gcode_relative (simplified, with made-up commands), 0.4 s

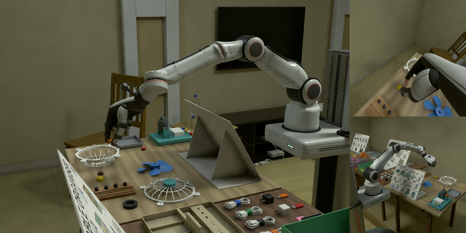R 923 -19 182, 39 14 -91, 35 -94 1, 17, tips 22 38 177, 21 90 178, 10 64 89, -14 61 80, -31 59 72. Base. Camera 1101 1353 631, -29 -92 -26, -95 31 -1

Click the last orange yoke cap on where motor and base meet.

G91 G1 X-41.6 Y-78.1 Z7.6 A0.0 B0.1 C-20.9 S2.3
